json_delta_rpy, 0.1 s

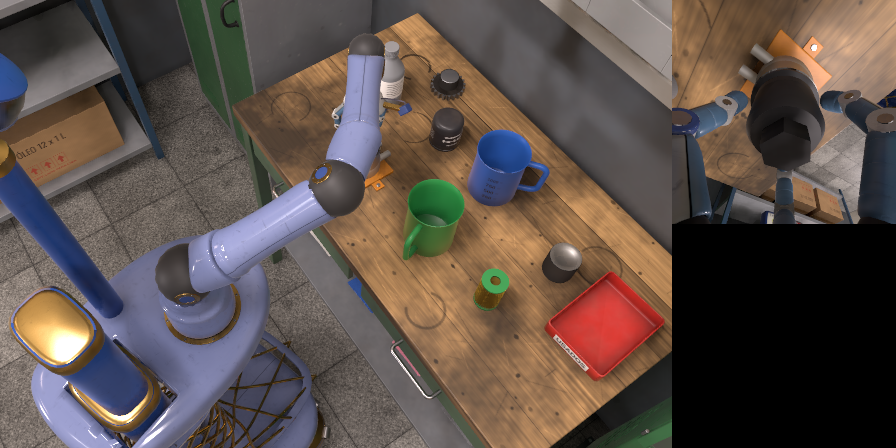R 582 -13 1010, 0 -1 -100, -99 15 0, 77, tips 0 -47 147, 40 23 146, -40 24 146. Base. Camera -153 -541 2178, 38 32 -87, 63 -77 0

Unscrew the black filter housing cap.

{"arm": {"position": {"x": -0.1, "y": 0.3, "z": 0.3}, "rotation": {"roll": 0.1, "pitch": -0.2, "yaw": -11.6}}}
